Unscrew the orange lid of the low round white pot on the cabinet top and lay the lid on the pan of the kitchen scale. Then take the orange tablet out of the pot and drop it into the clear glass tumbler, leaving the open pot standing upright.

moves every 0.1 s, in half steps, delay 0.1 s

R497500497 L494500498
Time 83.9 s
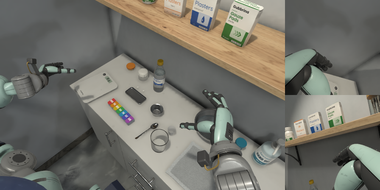C551 R535610323455553572562460567096t515488623i521606624m504606625r487607622e560647209 L415633396568540561573473437096t515512623i521394624m504394625r487393622e321616326

Lm500502500
Li498500500m500519499r500511501
L497498497i496500500m500544485r500542494
Li495500500m502555462r502563467
Lm502540457r503550448
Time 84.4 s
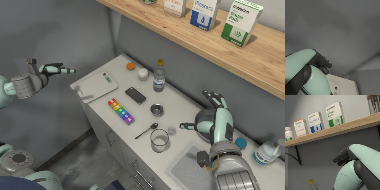C551 R535610323455553572562460567096t515488623i521606624m504606625r487607622e560647209 L415633395568540561573473437085t515512623i518395624m504429617r487424620e321616326

Li498500500m502517470r502522457
Lr501502478
Lm500501494r500500492
Li499500500m500500495r500500496
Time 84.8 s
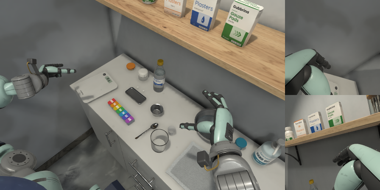C551 R535610323455553572562460567096t515488623i521606624m504606625r487607622e560647209 L415633395568540561573473437071t515512623i515395624m506457579r490460569e321616326

R498502501499498516500 L500504506491498487500t500497501i500504501
R498508506498496543500 L508512521477492464500t500495501
R499514510496494570500 L518522537461486442500t500496501i500504501
R499520512494494590500 L526532545449480426500t500496501i500503501
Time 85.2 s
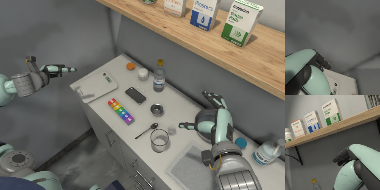C551 R534611324441539570569480569096t515488623i521606624m504606625r487607622e560651210 L418635400573533559567447447065t515508624i515399625m506457574r490460566e322621331

R494526513492492604500 L533536549441478418500t500496501i500506501
R492526512491490608500 L535536550440476415500t500490502i500511502m500500498r500500498
R490526512491490608500 L535534550438474415500t500499500i500501500m501500500r500500499
R490526512491490608500 L536534548437472417500t500493501i500505501m500500499r500500499
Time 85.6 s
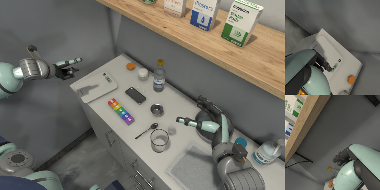C551 R533615327425496565562530573096t515488623i521606624m504606625r487607622e558663212 L425641410577515561531406484054t515501626i515407627m506457573r490460565e325629340

R488526511489490607500 L538532549437470417500t500504499i500494499m500500501r500500501
R486526511489488607500 L538532547435470416500
R483524508489486607500 L538530547437470417500
R484522506489486607500 L537528544436468419500
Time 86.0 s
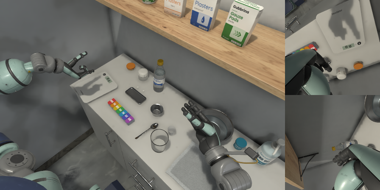C551 R532619330447442562507570571096t515488623i521606624m504606625r487607622e555675213 L434648422566501575462414534060t515504625i515402626m506457574r490460566e328635345

R484522504487484607500e481550509 L536528542436468419500
R482522503487482607500 L536526542436466419500
R485516500490486589500 L527520535449472433500
R488508499495490559500 L515512521465480456500
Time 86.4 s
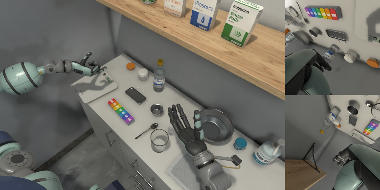C551 R531623331492424565449559563096t515488623i521606624m504606625r487607622e553682211 L441654432548506587418469547061t515505625i515401626m506457574r490460566e332640351

R490504497497492539500 L505506512477486470500
R488502497497494532500 L503506509482488476500
R488500497497494532500 L503508511482490476500
R488500499497494532500 L504506514480490475500
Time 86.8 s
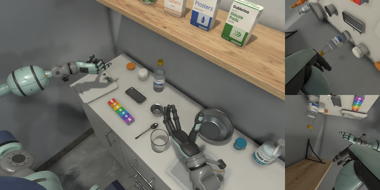C551 R531624331509426566432544558096t515488623i521606624m504606625r487607622e553681209 L443656435541512590410493542061t515505625i515401626m506457574r490460566e334641353

R488500499498494529500 L501504511482490476500
R486496498499496518500 L493504508488490484500
R486496498499498512500 L488502505495494490500
R486494498500498508500 L489502501495496494500
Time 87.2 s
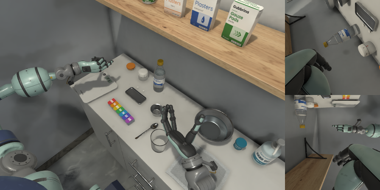C551 R531625331518429568424533555096t515488623i521606624m504606625r487607622e555677208 L444657437538516591407509537061t515505625i515401626m506457574r490460566e335641354

R484494497500498508500 L496502499495496494500
R484496497500498508500e503494509 L498500499495496494500e520496516
R487494496500500508500e512478508 L498500499497496495500e525474516
R490500497498498508500e507498512 L492508498495498494500
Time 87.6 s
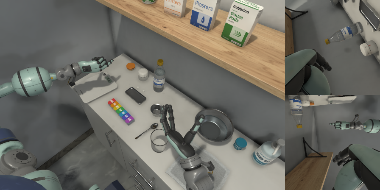C551 R530626331522430568421529554096t515488623i521606624m504606625r487607622e556673206 L445658437536517592407514534061t515505625i515401626m506457574r490460566e336637355

R490494499498498508500e499512518 L494496500496498493500
R490490499500500506500e497508518 L494492500496498493500e516502515
R486496498500498506500e497510516 L490500497495498494500e513516514
R488496499500498508500e497514516 L491500495495498494500e511520514
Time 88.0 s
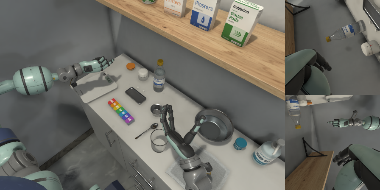C551 R530626331524432569419525553096t515488623i521606624m504606625r487607622e557671206 L445658438535519592407519531061t515505625i515401626m506457574r490460566e338632355

R490496497499500510500 L493498496495498494500e509526513
R488496497500500508500 L493500496493498494500
R490494497500498506500 L491500495495498494500
R490496497500498508500 L490500493496498493500
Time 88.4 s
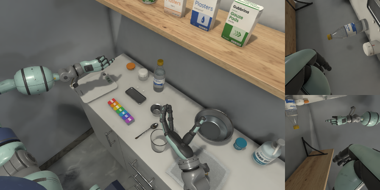C551 R530626331528434570417520552096t515488623i521606624m504606625r487607622e557670205 L446658439534521592407525529061t515505625i515401626m506457574r490460566e339633356

R492496498500498508500 L490500493496496493500
R490496497500498508500 L492498493495496494500
R492498498500498508500 L492498493495498494500
R492498498500500508500 L491498495494498492500e509516511
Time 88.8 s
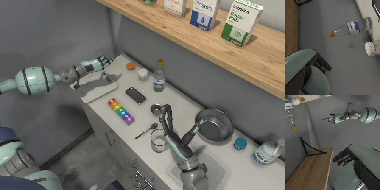C551 R530627331531436570415515551096t515488623i521606624m504606625r487607622e557670205 L446658439533523592408529526061t515505625i515401626m506457574r490460566e339633357

R492496500500500508500 L489500495496498493500
R492496498500498508500 L489500495495498494500
R494498498500498508500 L490498493495498494500
R494498498500498508500 L490496493495496494500e514498510
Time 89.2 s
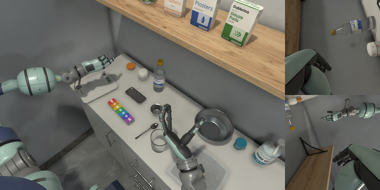C551 R531627331534438571414510550096t515488623i521606624m504606625r487607622e557670205 L447659440532525591409535523061t515505625i515401626m506457574r490460566e340634357

R492496498500498508500 L490498493495496494500e514496510
R493496496499498510500 L492498493494498492500e517500513
R493502496497494532500 L494502505480488475500e530484519
R493508496497488560500 L500504515464478454500e548472529
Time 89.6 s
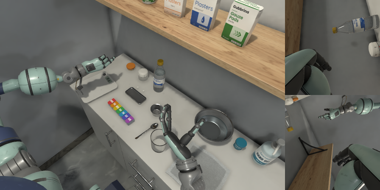C551 R531628330538442572413503549096t515488623i521606624m504606625r487607622e557670206 L447659441531527591411541518061t515505625i515401626m506457574r490460566e342632358

R493510494497484580500 L506512521451470440500
R494512492497480593500 L511514526441464430500
R495516490499478602500 L512518529436462427500
R497518489500478606500 L513516527434460426500e589462539
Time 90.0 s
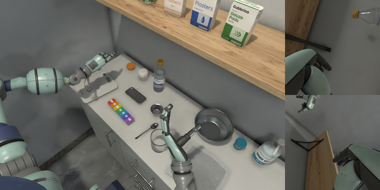C551 R531633330556479581426445537096t515488623i521606624m504606625r487607622e555677208 L450664447529551581445578471061t515505625i515401626m506457574r490460566e351630364

R501518488500480606500 L509518526434458426500e588464534
R501518488502480607500 L505518526433458424500e579470528
R501522490504482607500 L503520526433458424500
R501524490504484607500 L501518525432456426500
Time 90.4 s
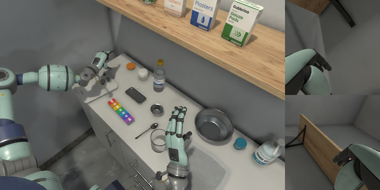C551 R531638328546516588474408530096t515488623i521606624m504606625r487607622e550687211 L453669452539566564496570429061t515505625i515401626m506457574r490460566e362626368

R503524490504486606500e471546521 L501520523432456426500
R505524491504486606500e471542521 L500522521432456426500
R502526492504488606500e468544524 L505530525440462434500
R500528492505492604500e467544526 L519546535462476460500
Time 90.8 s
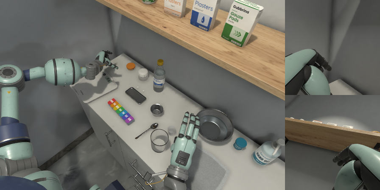C551 R531646326508539592552419529096t515488623i521606624m504606625r487607622e544697215 L455675457562566544550510414061t515505625i515401626m506457574r490460566e368625371

R502526494504494593500 L531556543482488482500
R501524496502496578500 L532554539
R501516496502496557500 L523538528
R497506497502498528500 L509518513
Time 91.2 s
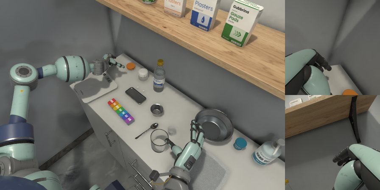C551 R530650326484535592585457531096t515488623i521606624m504606625r487607622e538704219 L462685465565564541555499416061t515505625i515401626m506457574r490460566e381628374

R497500497500500506500
R497498497
hold
R498498499500500500500
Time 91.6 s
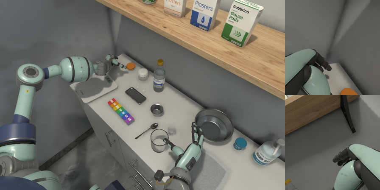C551 R530651325481533592588463531096t515488623i521606624m504606625r487607622e538704219 L462687466565564542554500416061t515505625i515401626m506457574r490460566e382628375

hold
L493496496
L491494495
L493496496
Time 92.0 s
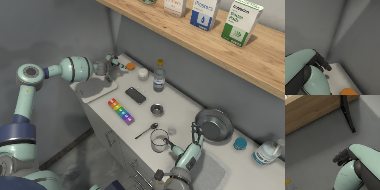C551 R530651326481533592588463531096t515488623i521606624m504606625r487607622e538704220 L462686466565564542554500416061t515505625i515401626m506457574r490460566e382628375

hold
hold
hold
R499492498 L497494497
R499480498e502480501 L497480497e528490504
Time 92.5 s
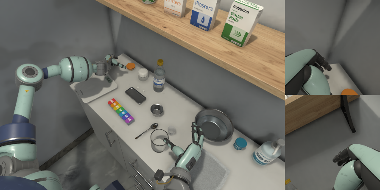C551 R530651326481533592588463531096t515488623i521606624m504606625r487607622e538704220 L462686466565564542554500416061t515505625i515401626m506457574r490460566e381628375

R499464498e502464501 L497464497e528472504
R497450497e503452503 L497448495e528460504
R497450497e502454507 L495450494e528462504
R496452499e500456506 L497452497e528464504
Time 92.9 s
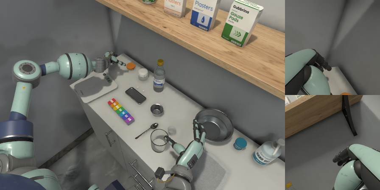C551 R530642325481533592588463531096t515488623i521606624m504606625r487607622e539695220 L462677466565564542555500416061t515505625i515401626m506457574r490460566e381620374

R498458499e498458501 L497458497e530464505
R498458499e498458499 L497458497e530462505
R497460497e498460499 L497458497e532464505
R497468497e495466494 L497466497e533470508
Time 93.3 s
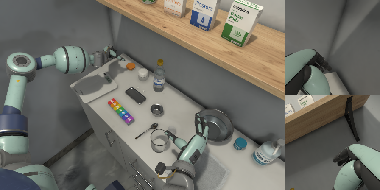C551 R530634326481534592588463531096t515488623i521606624m504606625r487607622e539686220 L462669466565564542554500416061t515505625i515401626m506457574r490460566e381611374

Re495482494 Le533486510
R498496499
hold
hold
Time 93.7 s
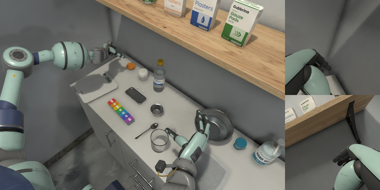C551 R530631326481534592588463531096t515488623i521606624m504606625r487607622e538684219 L462667466565564542554500416061t515505625i515401626m506457574r490460566e381609374

hold
L469490472
L441486447
L412480424
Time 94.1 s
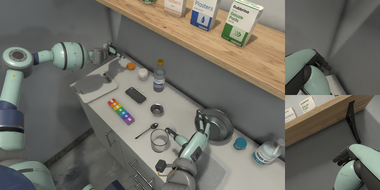C551 R531631326481534592588463531096t515488623i521606624m504606625r487607622e538684219 L458666463564564542555500416061t515505625i515401626m506457574r490460566e373609373

L399478412500502500500
L394478406
L398480409
L405482411
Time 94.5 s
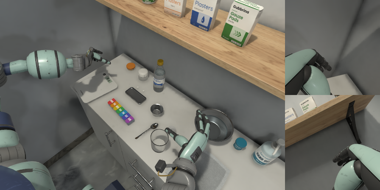C551 R530631326481533592588463531096t515488623i521606624m504606625r487607622e538684219 L439662445565564542554500416061t515505625i515401626m506457574r490460566e344622361

L408482415500502500500e424612434
L414482423e443594433
L427486437
L452490457
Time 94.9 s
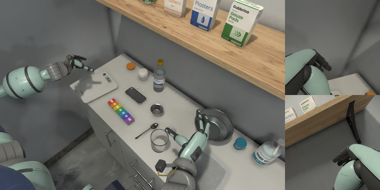C551 R530631326481533592588463531096t515488623i521606624m504606625r487607622e538684219 L420658429565564542554500416061t515505625i515401626m506457574r490460566e329647344

L477494479
hold
hold
hold
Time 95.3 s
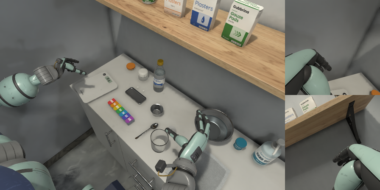C551 R530631326481534592588463531096t515488623i521606624m504606625r487607622e538684219 L416658425565564541553500415061t515505625i515401626m506457574r490460566e327650341

L497498497
hold
L499498498
hold
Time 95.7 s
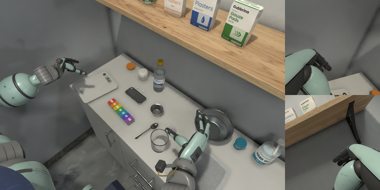C551 R530631326481533592588463531096t515488623i521606624m504606625r487607622e538684219 L416658425565564541553500415061t515505625i515401626m506457574r490460566e327650341

hold
hold
L525512520
L554528543
L574536559
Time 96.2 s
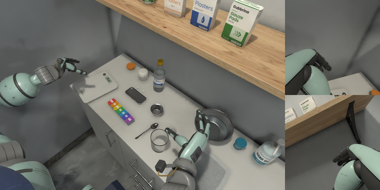C551 R530631325481533592588463531096t515488623i521606624m504606625r487607622e538684219 L420660428565564541553500415061t515505625i515401626m506457574r490460566e331644347

L579540565
L580540569e622342601
L581540572
L592546571
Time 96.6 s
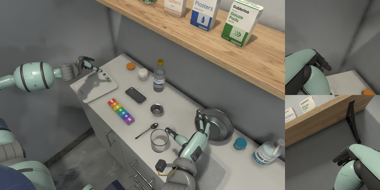C551 R530631325481533592588463531096t515488623i521606624m504606625r487607622e538684219 L440670444565564541553500415061t515505625i515401626m506457574r490460566e349618365

L596546576
L599548575
L584542560e673490536
L558526542498500499500e651486520
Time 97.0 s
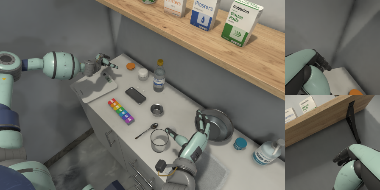C551 R530631326481534592588463531096t515488623i521606624m504606625r487607622e538684219 L459680460565564541553500415061t515505625i515401626m506457574r490460566e380611375

L529504521e604488508
L507498504e557504504
hold
hold
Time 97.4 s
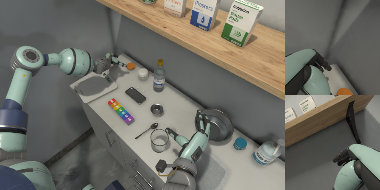C551 R530631325481533592588463531096t515488623i521606624m504606625r487607622e538684219 L463681463565564540553499415061t515505625i515401626m506457574r490460566e389608375

hold
L493498494
L470488474502500501500
L441472453
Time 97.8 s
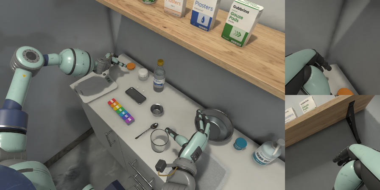C551 R531631326481533592588463531096t515488623i521606624m504606625r487607622e538684219 L462680461565564540553500415061t515505625i515401626m506457574r490460566e386608375

L410456432
L397450419
L408456425500498500500
L424464440
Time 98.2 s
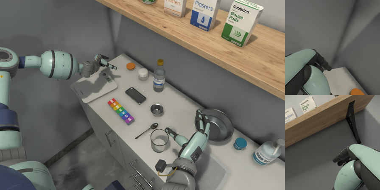C551 R530631326481533592588463531096t515488623i521606624m504606625r487607622e538684219 L446673448565564541553500415061t515505625i515401626m506457574r490460566e358608367

L431466450
L431468452e420588462
L440472455
L451478461501500498500
